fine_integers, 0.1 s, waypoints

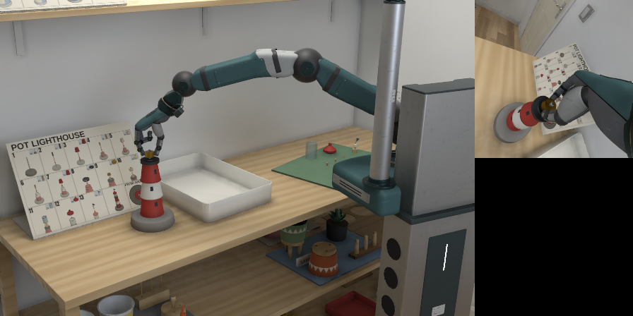R 408 673 241, 1 -1 -100, 46 89 0, 14, tips 16 26 124, 15 66 125, 6 45 63. Base. Camera -1275 1140 833, 86 -39 -33, -41 -91 0
40787,67269,24056,7355,30387,-88,1443,1587,2592,12419,1536,6594,12534,636,4476,6280,0,0,0

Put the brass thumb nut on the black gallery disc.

40791,67296,23831,7480,30448,-113,37,1689,3115,12318,1633,6112,12433,636,4476,6380,17,3,-5
